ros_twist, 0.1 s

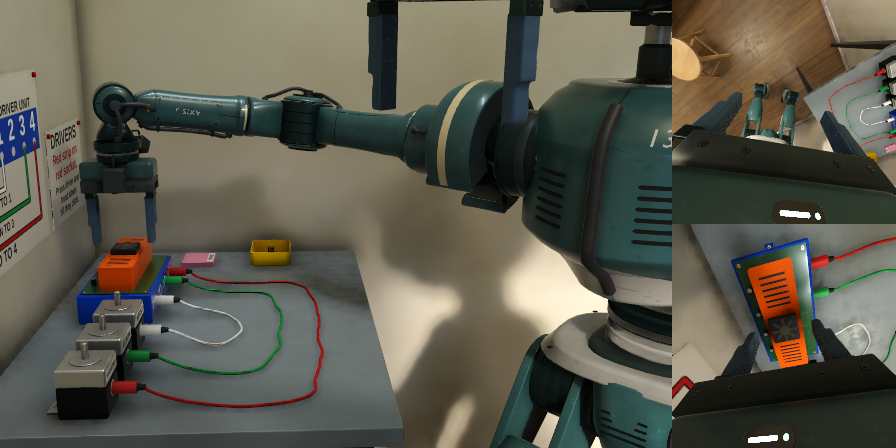R 321 -694 112, 0 1 -100, -73 68 1, 74. L 447 4 383, 0 0 -100, 0 -100 0, 110. Base. Camera 923 340 438, -70 -66 -26, -69 73 0

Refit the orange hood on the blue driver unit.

right_twist: {linear: {x: -0.047, y: 0.088, z: 0.158}, angular: {x: 0.00, y: 0.00, z: 0.00}}
right_gripper: {position: 0.074}
left_twist: {linear: {x: 0.000, y: 0.000, z: 0.000}, angular: {x: 0.00, y: 0.00, z: 0.00}}
left_gripper: {position: 0.110}
cmd_vel: {linear: {x: 0.000, y: 0.000}, angular: {z: 0.00}}
